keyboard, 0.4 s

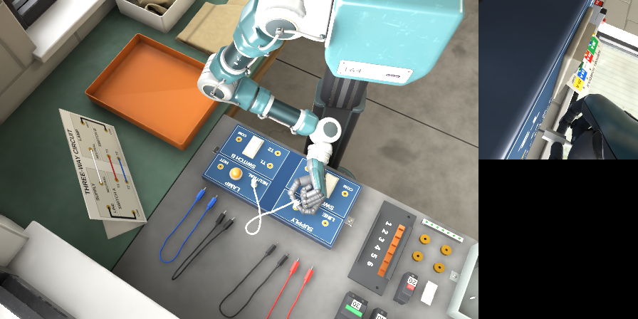R 97 1051 357, -79 31 -53, 55 0 -83, 1, tips 18 36 106, 19 58 107, 7 45 62, -10 44 55, -22 43 50. Base. Camera 1113, -4 90 43, 100 5 0

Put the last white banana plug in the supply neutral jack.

> f10 w1 x1 thumb 1 7 -5 index 1 -5 -4 middle 0 0 1 little 1 -1 1
